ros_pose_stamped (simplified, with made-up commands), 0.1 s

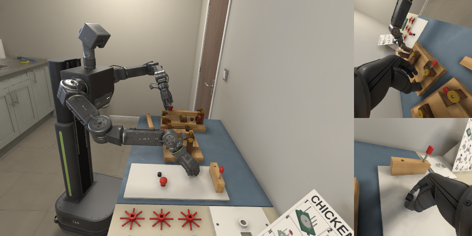R 734 -300 882, 15 28 -95, 88 -48 0, 14, tips 13 21 105, 13 57 106, 6 37 58, -8 34 52, -18 33 47. L 507 80 1023, 33 11 -94, -31 95 0, 19, tips 13 -24 104, 20 -55 106, 5 -55 105, -8 -34 55, -18 -33 50. Base. Camera 754 -1038 1469, -15 90 -41, 98 20 10
right_pose: {position: {x: 0.7341, y: -0.3003, z: 0.8822}, orientation: {x: -0.850, y: -0.502, z: -0.139, w: 0.085}}
right_gripper: {position: 0.0139}
right_thumb: {thumb_x: 0.0130, thumb_y: 0.0209, thumb_z: 0.1047}
right_index: {index_x: 0.0128, index_y: 0.0575, index_z: 0.1059}
right_middle: {middle_x: 0.0057, middle_y: 0.0373, middle_z: 0.0583}
right_ring: {ring_x: -0.0081, ring_y: 0.0340, ring_z: 0.0515}
right_little: {little_x: -0.0180, little_y: 0.0326, little_z: 0.0472}
left_pose: {position: {x: 0.5075, y: 0.0802, z: 1.0229}, orientation: {x: -0.157, y: 0.972, z: 0.027, w: 0.172}}
left_gripper: {position: 0.0187}
left_thumb: {thumb_x: 0.0129, thumb_y: -0.0235, thumb_z: 0.1041}
left_index: {index_x: 0.0198, index_y: -0.0547, index_z: 0.1055}
left_middle: {middle_x: 0.0053, middle_y: -0.0549, middle_z: 0.1050}
left_ring: {ring_x: -0.0081, ring_y: -0.0337, ring_z: 0.0551}
left_little: {little_x: -0.0178, little_y: -0.0329, little_z: 0.0499}
base: {forward: 0.0000, left: 0.0000, turn_left: 0.000}

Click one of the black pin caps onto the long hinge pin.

right_pose: {position: {x: 0.7347, y: -0.3006, z: 0.8836}, orientation: {x: -0.856, y: -0.506, z: -0.091, w: 0.053}}
right_gripper: {position: 0.0136}
right_thumb: {thumb_x: 0.0137, thumb_y: 0.0209, thumb_z: 0.1047}
right_index: {index_x: 0.0128, index_y: 0.0572, index_z: 0.1059}
right_middle: {middle_x: 0.0057, middle_y: 0.0371, middle_z: 0.0602}
right_ring: {ring_x: -0.0081, ring_y: 0.0345, ring_z: 0.0541}
right_little: {little_x: -0.0178, little_y: 0.0327, little_z: 0.0495}
left_pose: {position: {x: 0.5076, y: 0.0805, z: 1.0229}, orientation: {x: -0.157, y: 0.972, z: 0.027, w: 0.172}}
left_gripper: {position: 0.0186}
left_thumb: {thumb_x: 0.0128, thumb_y: -0.0236, thumb_z: 0.1041}
left_index: {index_x: 0.0198, index_y: -0.0545, index_z: 0.1055}
left_middle: {middle_x: 0.0057, middle_y: -0.0555, middle_z: 0.1052}
left_ring: {ring_x: -0.0082, ring_y: -0.0337, ring_z: 0.0552}
left_little: {little_x: -0.0177, little_y: -0.0330, little_z: 0.0499}
base: {forward: 0.0000, left: 0.0001, turn_left: 0.001}
